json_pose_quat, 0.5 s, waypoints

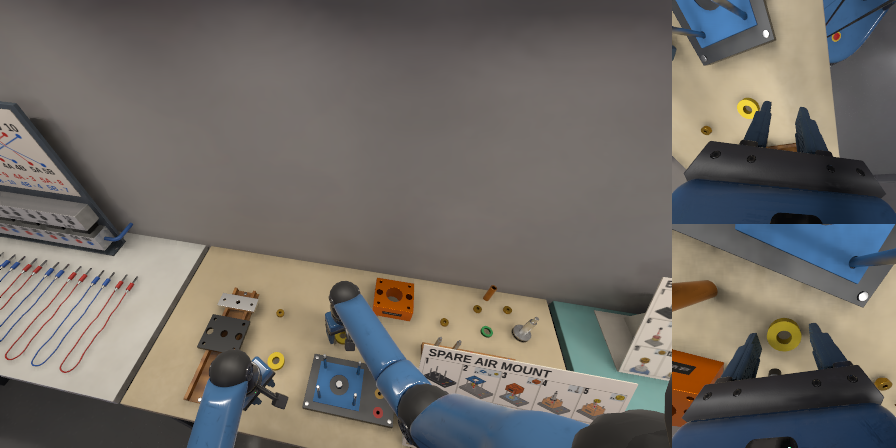R 489 -72 846, -1 0 -100, -23 97 0, 68. L 340 147 921, 9 -9 -99, -71 70 -12, 36. Base. Camera 109 -8 1765, 67 -7 -74, -11 -99 0
{"right": {"position": [0.489, -0.072, 0.846], "rotation": [0.004, 0.116, -0.993, 0.000], "gripper": 0.068}, "left": {"position": [0.340, 0.147, 0.921], "rotation": [0.024, -0.386, 0.921, -0.056], "gripper": 0.036}, "base": [0.000, 0.000, 0.000]}

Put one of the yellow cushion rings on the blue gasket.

{"right": {"position": [0.490, -0.072, 0.837], "rotation": [-0.001, 0.111, -0.994, 0.000], "gripper": 0.028}, "left": {"rotation": [0.025, -0.387, 0.920, -0.054]}}
